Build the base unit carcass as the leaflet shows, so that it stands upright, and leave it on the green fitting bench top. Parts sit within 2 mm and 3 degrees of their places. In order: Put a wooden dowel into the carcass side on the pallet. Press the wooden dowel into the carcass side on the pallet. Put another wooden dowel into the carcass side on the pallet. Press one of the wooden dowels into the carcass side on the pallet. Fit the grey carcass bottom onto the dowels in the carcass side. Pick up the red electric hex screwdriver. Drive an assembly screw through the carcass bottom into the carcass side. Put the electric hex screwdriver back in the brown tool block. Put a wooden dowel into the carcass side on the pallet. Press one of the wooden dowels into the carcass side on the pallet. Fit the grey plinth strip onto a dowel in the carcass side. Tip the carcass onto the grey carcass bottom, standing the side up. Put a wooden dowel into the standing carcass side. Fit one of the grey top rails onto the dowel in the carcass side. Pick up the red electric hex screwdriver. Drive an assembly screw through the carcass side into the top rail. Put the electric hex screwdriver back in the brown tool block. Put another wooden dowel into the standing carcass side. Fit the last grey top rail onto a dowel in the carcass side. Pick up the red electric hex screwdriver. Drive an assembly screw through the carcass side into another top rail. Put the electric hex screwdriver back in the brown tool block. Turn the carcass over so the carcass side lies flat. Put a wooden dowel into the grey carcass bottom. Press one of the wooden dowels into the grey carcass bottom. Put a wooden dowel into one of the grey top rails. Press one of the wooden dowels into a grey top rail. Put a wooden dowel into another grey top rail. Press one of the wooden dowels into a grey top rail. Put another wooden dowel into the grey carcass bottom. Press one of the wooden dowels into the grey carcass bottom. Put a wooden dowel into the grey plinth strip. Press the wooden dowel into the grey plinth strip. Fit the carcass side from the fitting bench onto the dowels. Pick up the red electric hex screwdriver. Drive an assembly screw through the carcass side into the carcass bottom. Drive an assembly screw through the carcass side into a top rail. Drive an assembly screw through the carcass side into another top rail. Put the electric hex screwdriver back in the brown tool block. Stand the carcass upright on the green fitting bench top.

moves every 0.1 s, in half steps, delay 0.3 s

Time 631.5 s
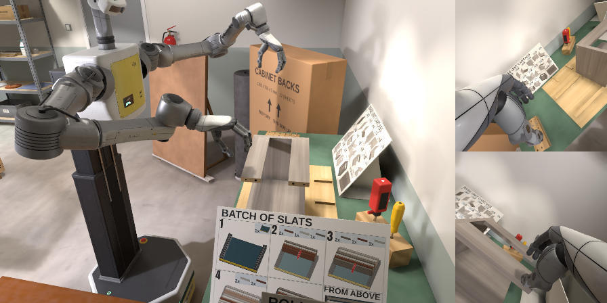C527 R502606470554584493583446488040t514523634i525579635m507579635r489579632e385569420 L542575612483598504409483539068t512491634i525407635m507407636r488407632e482561684

R480538501494506450500
R481540499494506450500
R481544499494506450500e485596533
R481550499493506452500e497584535
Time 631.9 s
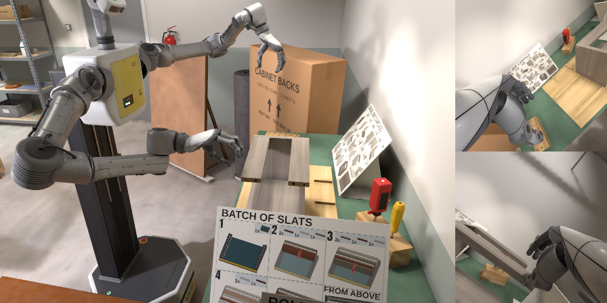C527 R498612470580558486557419488040t514523634i525579635m507579635r489579632e377591423 L542575611483598504409483539068t512491634i525407635m507407636r488407632e482561684

R486572499494504455500e507586543
R487598499494504461500e515588549
R491610501496502477500e521576547
R497614503498500489500e522562543 L497498501
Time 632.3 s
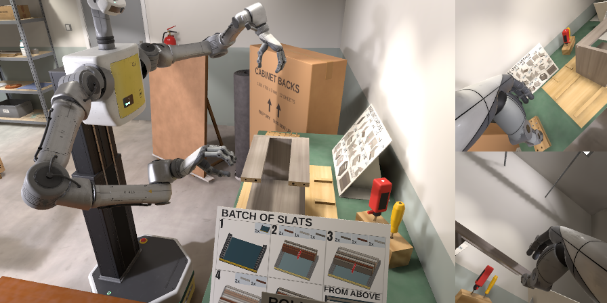C527 R495623469595525481524403491040t514523634i525579635m507579635r489579632e375611431 L542575612483598504409483539068t512491634i525407635m507407636r488407632e482561684

R499612502
R500608500
R504602500501502503500
R511590498
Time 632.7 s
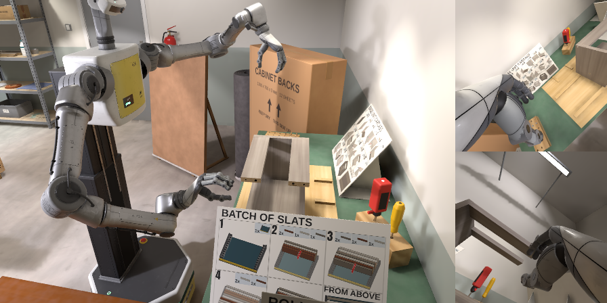C527 R494647469597512480511401493040t514523634i525579635m507579635r489579632e379625441 L542575611483598504409483539068t512491634i525407635m507407636r488407632e482561684

R524558494
R531524493
R519506496
R503500499
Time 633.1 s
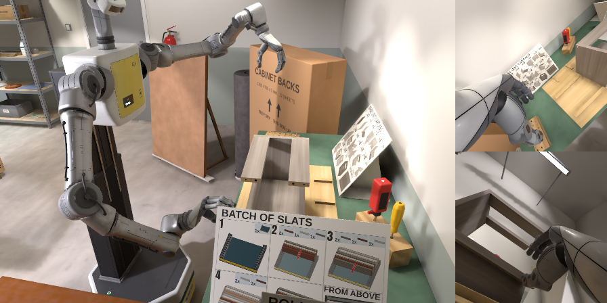C527 R498666468597513480511401493040t514523634i525579635m507579635r489579632e385634450 L542575612483598504409483539068t512491634i525407635m507407636r488407632e482561684

hold
hold
R517500496
R535504492
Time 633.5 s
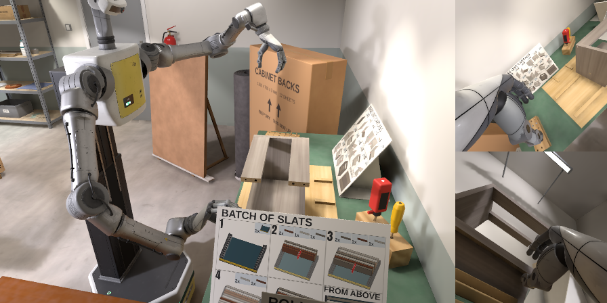C527 R500667468597513479512401493040t514523634i525579635m507579635r489579632e387634451 L542575612483598504409483539068t512491634i525407635m507407636r488407632e482561684

R537504493
R526502495
R511498498
hold
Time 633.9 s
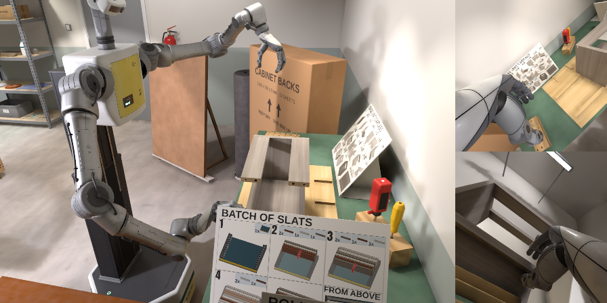C527 R506668466597513479512401493040t514523634i525579635m507579635r489579632e392635453 L542575612483598504409483539068t512491634i525407635m507407636r488407632e482561684

hold
R498498499
hold
hold
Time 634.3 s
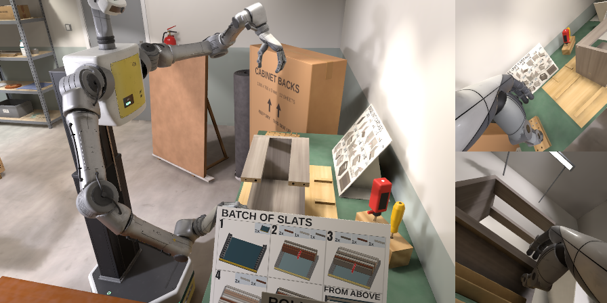C527 R508668466597514479512401493040t514523634i525579635m507579635r489579632e393635453 L542575612483598504409483539068t512491634i525407635m507407636r488407632e482561684

R499500502
R499500502
R500498500
hold
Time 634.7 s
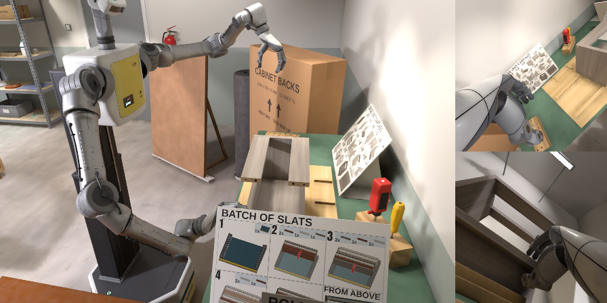C527 R508668466597514479512401493040t514523634i525579635m507579635r489579632e393635453 L542575612483598504409483539068t512491634i525407635m507407636r488407632e482561684

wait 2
Rt501504500i500497500m500497500r500496500
Rt501506500i500496500m500496500r500494500
Ri500496500m500496500
Rt501505500i500496500m500496500r500494500
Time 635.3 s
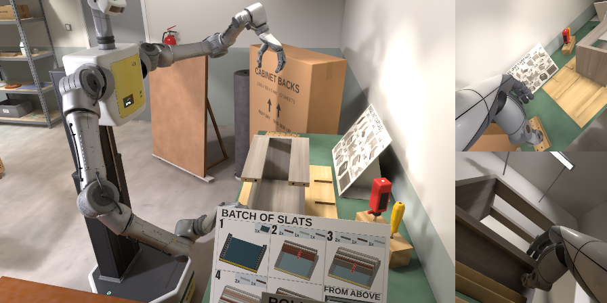C527 R509668466597514479512401493040t514523634i525579635m507579635r489579632e394635453 L542575612483598504409483539068t512491634i525407635m507407636r488407632e482561684

Rt501504500i500496500m500496500r500494500
Rt501504500i500496500m500496500r500494500
Rt501504500i500496500m500496500r500494500
Rt501504500i500496500m500496500r500499500
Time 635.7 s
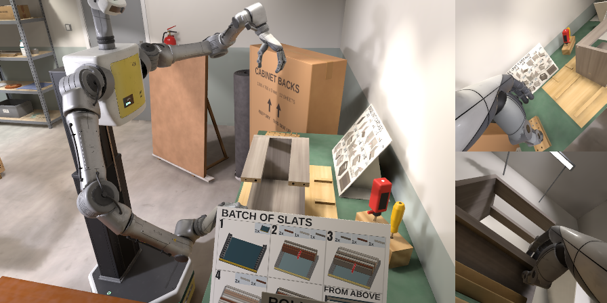C527 R509668466597514479512401493028t515530634i525574635m507574635r489571632e394635453 L542575612483598504409483539068t512491634i525407635m507407636r488407632e482561684

Rt501504500i500496500m500496500
Rt501505500i500496500m500496500r500500499
Rt501505500i500501500m500501500
Rt501505500i500501500m500501500
